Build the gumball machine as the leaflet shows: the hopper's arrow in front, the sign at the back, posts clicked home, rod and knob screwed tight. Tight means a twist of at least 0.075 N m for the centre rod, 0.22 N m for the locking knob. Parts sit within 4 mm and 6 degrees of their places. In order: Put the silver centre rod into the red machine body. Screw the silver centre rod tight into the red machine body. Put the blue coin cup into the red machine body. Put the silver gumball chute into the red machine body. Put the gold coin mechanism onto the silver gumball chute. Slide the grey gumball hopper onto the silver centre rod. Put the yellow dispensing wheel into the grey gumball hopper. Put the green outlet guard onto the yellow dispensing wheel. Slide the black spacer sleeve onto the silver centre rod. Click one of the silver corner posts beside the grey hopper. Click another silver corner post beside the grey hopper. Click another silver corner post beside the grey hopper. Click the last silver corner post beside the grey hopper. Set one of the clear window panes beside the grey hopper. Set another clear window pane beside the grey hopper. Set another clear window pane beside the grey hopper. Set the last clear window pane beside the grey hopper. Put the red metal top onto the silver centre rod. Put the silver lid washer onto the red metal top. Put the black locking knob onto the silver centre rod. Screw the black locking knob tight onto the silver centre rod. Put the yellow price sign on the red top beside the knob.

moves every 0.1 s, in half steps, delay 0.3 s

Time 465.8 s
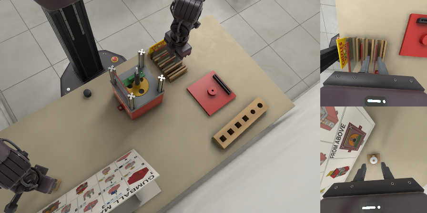C569 R417737262500600500405500532044e374629311 L530730387500600500560500420023e552623448

hold
hold
hold
hold
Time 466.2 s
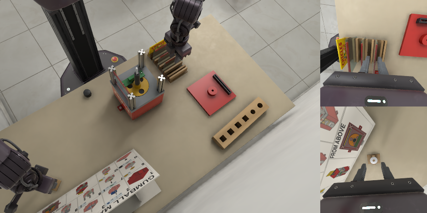C569 R417737262500600500405500532044e374629311 L530730387500600500560500420011e552623448

hold
L501484503
L501468503
L499452502
L497440501
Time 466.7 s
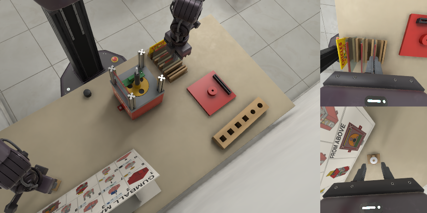C569 R417737262500600500405500532044e374629311 L530730387500600500560500420002e552623449

L494420494
L490406486e494456498
L483404474e486438478
L477406463e477426463
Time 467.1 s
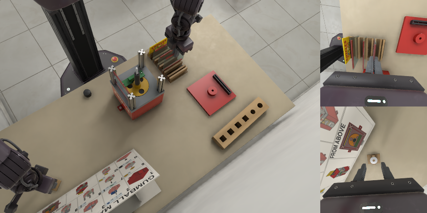C569 R417737262500600500405500532044e374629311 L530718387500600500560500420002e551617451

L469414453502502501500e472430452
L463420444e466434443
L461430436e458440436
L457438431e456450432
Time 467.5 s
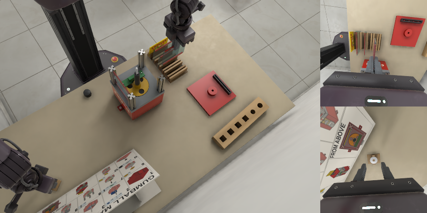C569 R417737262500600500405500532044e374629311 L526697380500600500559500420002e547603445

L454442428498502499500e447452431
L455444427e442458432
L453446426e443472431
L452450425e436474431
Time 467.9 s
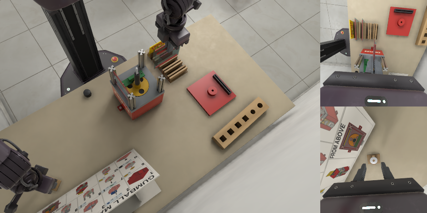C569 R417737262500600500405500532044e374628311 L517682364500600500559500419002e537590431

L455466424e428476431
L457484431500502500500e435494432
L472510455e464512452
L491528484e491520474
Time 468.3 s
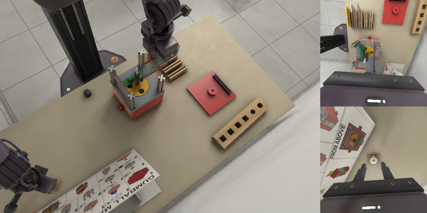C569 R417737262500600500405500532044e374628311 L506671347500600500558500419002e522583417

L502522501e502514489
hold
hold
hold
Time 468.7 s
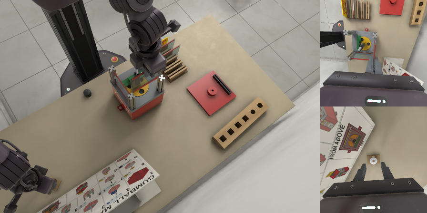C569 R417737262500600500405500532044e374628311 L501674338500600501558500418002e518585410

hold
hold
L501506506
L501510506
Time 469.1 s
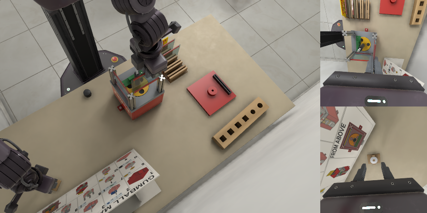C569 R417737262500600500405500532044e374628311 L501674338500600500558500418002e518585410

L499508504
L499502504
hold
hold
